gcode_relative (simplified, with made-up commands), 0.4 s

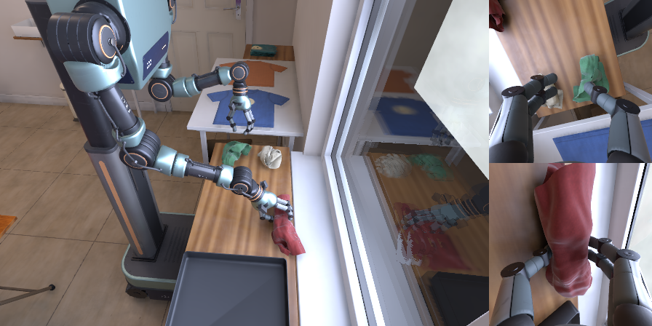R 538 -169 38, 63 3 -78, 78 -1 63, 44, tips 0 -32 146, 12 30 147, -12 30 147. L 359 163 182, 4 -24 -97, -91 40 -13, 40, tips 0 29 145, 12 -28 146, -12 -28 147. Base. Camera 447 -802 846, -5 75 -66, 100 8 1

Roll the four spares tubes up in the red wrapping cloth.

T1 G91 G1 X0.5 Y0.3 Z-5.1 A0.1 B12.3 C0.3 S29.3
T2 G91 G1 X0.0 Y0.0 Z0.0 A0.0 B0.0 C0.0 S40.3
